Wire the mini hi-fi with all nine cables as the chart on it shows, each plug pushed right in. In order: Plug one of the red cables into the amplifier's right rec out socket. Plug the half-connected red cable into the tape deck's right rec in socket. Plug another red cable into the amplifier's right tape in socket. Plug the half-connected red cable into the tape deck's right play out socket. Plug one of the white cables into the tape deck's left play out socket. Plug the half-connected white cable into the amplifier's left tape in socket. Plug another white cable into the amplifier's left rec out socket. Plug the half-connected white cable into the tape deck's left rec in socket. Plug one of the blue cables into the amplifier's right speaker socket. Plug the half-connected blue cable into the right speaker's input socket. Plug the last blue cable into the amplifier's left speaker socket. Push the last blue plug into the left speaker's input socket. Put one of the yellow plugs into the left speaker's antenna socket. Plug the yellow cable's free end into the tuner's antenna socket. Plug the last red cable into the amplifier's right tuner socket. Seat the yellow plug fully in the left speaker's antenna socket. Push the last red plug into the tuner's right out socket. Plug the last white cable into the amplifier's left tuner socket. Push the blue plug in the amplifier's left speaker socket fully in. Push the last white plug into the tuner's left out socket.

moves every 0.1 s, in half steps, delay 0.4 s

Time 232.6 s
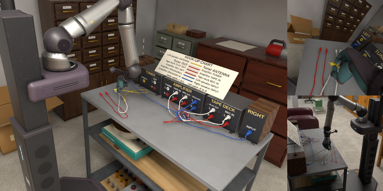C528 R476655565473596504481491598001t518535606i519556608m506545563r490543556l478542551e481523537

R478484520496584502500e461478523
R481484526496584502500i501494497
R487484531496586502500t501509495i502492496
R491484538496586499500t501510494i502490495
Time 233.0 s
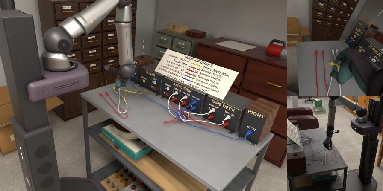C528 R474653567474596511508491599001t518535606i519556608m506545563r490543556l478542551e481520536

R495484545496586499500t501512493i502489493
R500484552497586500500t501514492i502487492
R503484561499586501500t501515491i502486491
R506482566499584501500t501516490
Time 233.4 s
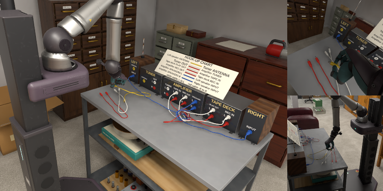C528 R471651572480596519551494586000t518535606i519556608m506545563r490543556l478542551e474517540

R506484572499580501500
R507484573499576501500e352496547
R510484576500572503500
R510484579503568503500e399512530
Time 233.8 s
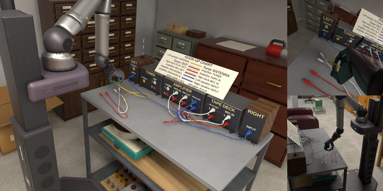C528 R471649580489597524581495559000t519535605i519556608m506545563r490543556l478542551e458514549

R512484580504564501500e464516518
R514486583503568503500e513524515
R520490586502574504500t501512493i502489494
R523494591500580506500
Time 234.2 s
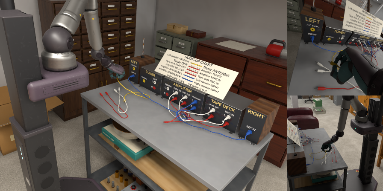C528 R474647592500597525599496515000t519535605i519556608m506545563r490543556l478542551e438513557

R522498596500582506500t501514491i503487492
R526502597500578506500t501516490i503485491
R530508596500572506500
R536514584502558504500
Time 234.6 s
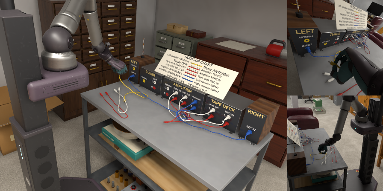C528 R477645604508596526599497483000t519535605i519556608m506545563r490543556l478542551e435516559

R535518573502544504500
R531518552501528501500
R525516535
R514510517
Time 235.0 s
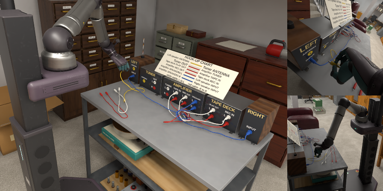C528 R481645620516596521583499444000t519535605i519556608m506545563r490543556l478542551e442529565

Rt500512492i502489493
Rt500508495i501493496m500500499
Rt500507496i500494497
hold
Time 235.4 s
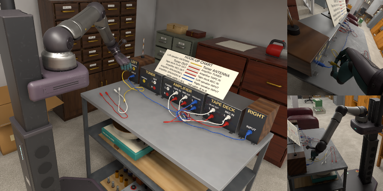C528 R487649631518597517570500428000t519535606i519556608m506545563r490543556l478542551e445545570

hold
hold
R507498504497502503500
R514498511494504506500
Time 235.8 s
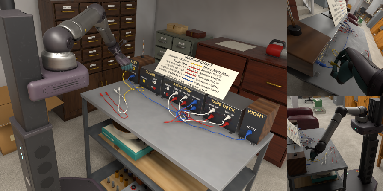C528 R487649631519597518569500428000t518535606i519556608m506545562r490543556l478542551e446547570

R520500517493506507500
R523500516495506509500
R522500515496504507500
R519498512
R519498512
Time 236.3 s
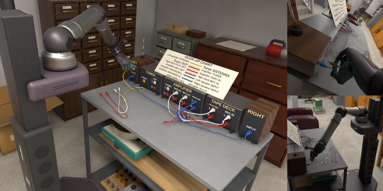C528 R488649632518597516569500428000t518535606i518556608m506545562r490543556l478542551e446549570

R517496514
hold
R509496505t501508495i501493496m500500501
R506496503t502509494i502491495
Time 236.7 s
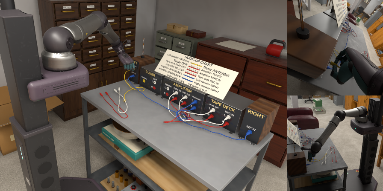C528 R491649635514598513567500426000t518535606i518556608m506545562r490543556l478542551e448556571

Rt502511494i502489494
Rt503512493i503487493
Rt503514492i503486492
Rt504518489i504482489
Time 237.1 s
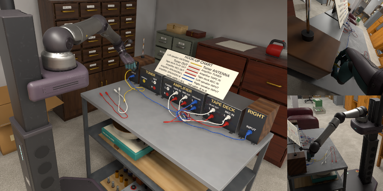C528 R493649637514598513567500426000t517535605i518557609m506545562r490543556l478542551e448561571

R506494503t504520487i504480486
R507494504t505522486i505478485
R510494507t505522485
R512494511
R513494512
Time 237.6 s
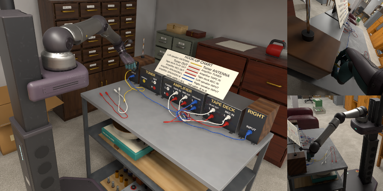C528 R493649637514598513567500426000t517536605i518556609m506545563r490543556l478542551e448561571

R516494512
Rt504521486i505477482
hold
hold
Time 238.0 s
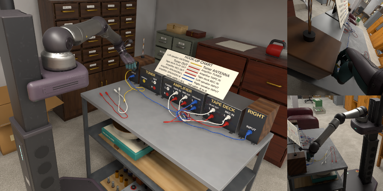C528 R494649637514598512567500426000t516536606i518556609m506545563r490543556l478542551e448563571

hold
hold
R503496503t506516491i504482488
R500498497t502506497i501493496
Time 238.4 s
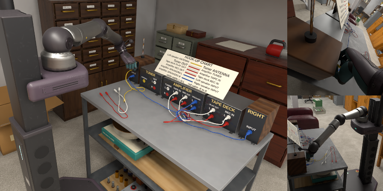C528 R495649638514598512567500425000t514537605i519556609m506545563r490543556l478542551e448565571

Rt500499500i500501500
Rt500497500i500503500
R498498496t500494501i500504500
R494498492501500499500t503493501i500507499m500499505r500498504l500498504
R481496482507498493500t504497501i500505499m500499506l500499503
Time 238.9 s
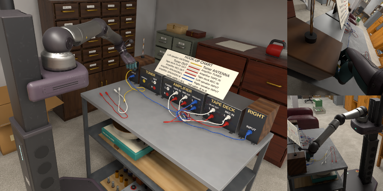C528 R495649638514598513567500425000t513537605i518556609m506545563r490543556l478542551e448564571

R468494470512494484500i499502499m500500506r500498507l501498506e477414500
R470494471512494487500m500500506r500500504l501499504e476420499
R481494476508496491500t501501500i500499500m500499505r500500504l500500503
Rl500500502
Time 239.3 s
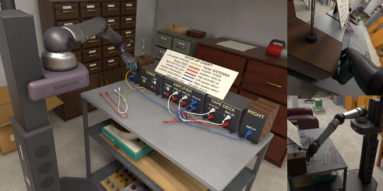C528 R495650638514598513567500426008t514531606i518562609m506545564r490543557l478541552e449563571

R498498493m500500502r500500502
Rl501500501
Rr500499501l501500501
Rt500497500i499503500r500499501
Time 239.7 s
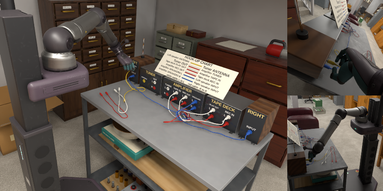C528 R491649635520596519569500428008t517530607i518564608m506544572r490541563l478539558e446551571

R496490493
R491482486500496500500t500497500
R482470469500486500500
R475462451500472500500
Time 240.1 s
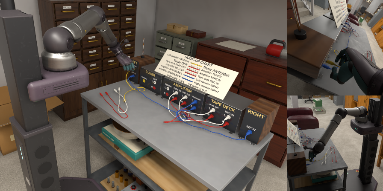C528 R490649634520596520569500428008t517531606i518564608m506543574r490541565l479539559e445550571

R469462426499452499500
R464470407499436499500
R462482395499424499500
R462492392499418499500e454392453
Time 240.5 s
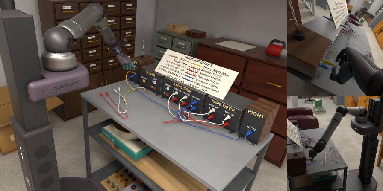C528 R489647633520596520571500429012t517528606i517566608m506544574r490540566l479539560e445546570

R464500393497418500500
R465504400497422500500
R470508407497430500500e442460483
R473510416496436502500e464474488
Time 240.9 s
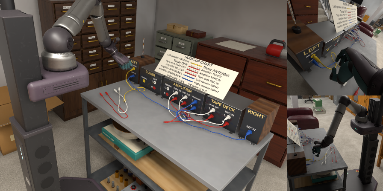C528 R484642619513596526591498459012t517528606i517566608m506544574r490540566l479539560e442525563

R476510424496442502500e511478483
R477510428496442502500e565480473
R477512428499436501500e607484461
R477512428500426500500e629492452
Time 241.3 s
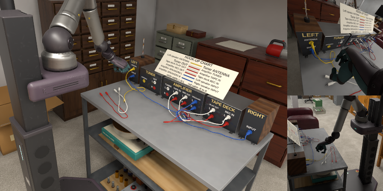C528 R479642606504596529600497495012t517528606i517566608m506544574r490540566l479539560e433514558

R479512430503418500500e639500445
R479510433504414501500
R480512437504412501500
R485512441503410500500
